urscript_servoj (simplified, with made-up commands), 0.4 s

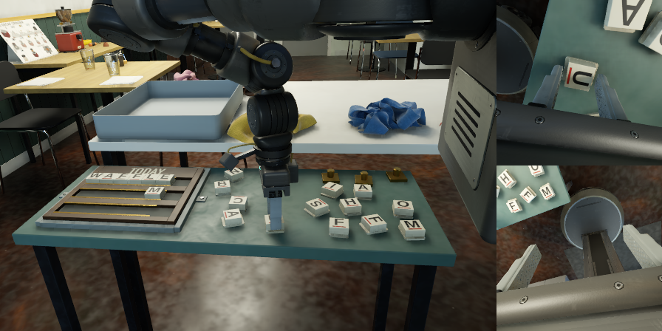R joints 122 -6 -85 118 -75 28 -141, 315 42 330, 0 0 -100, 0 -100 0, 110. L joints 85 65 -119 126 -63 -20 74, 337 401 27, 0 0 -100, 95 30 0, 44. Torso joints 691. Base. Camera -294 274 437, 87 24 -42, 25 -97 -5
right: servoj([2.1259, -0.1046, -1.4825, 2.0625, -1.3071, 0.4910, -2.4533])
right: rq_move(0)
left: servoj([1.4844, 1.1400, -2.0695, 2.1965, -1.1064, -0.3515, 1.2842])
left: rq_move(154)
set_torso([0.691])
set_base([0.000, 0.000, 0.0000])

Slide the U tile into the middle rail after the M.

right: servoj([2.1255, -0.1046, -1.4836, 2.0610, -1.3073, 0.4910, -2.4552])
left: servoj([1.4709, 1.1411, -2.0691, 2.1870, -1.0912, -0.3597, 1.2687])
left: rq_move(251)
set_base([0.000, 0.000, -0.0001])
